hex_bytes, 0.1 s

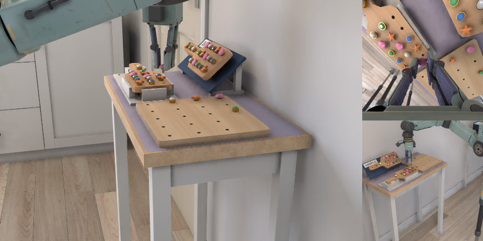R -44 235 1080, 0 100 0, 93 0 -36, 18. Camera 317, 0 34 94, 100 0 0

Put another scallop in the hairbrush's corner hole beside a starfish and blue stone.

7FC80283F7FF8007C5FFF
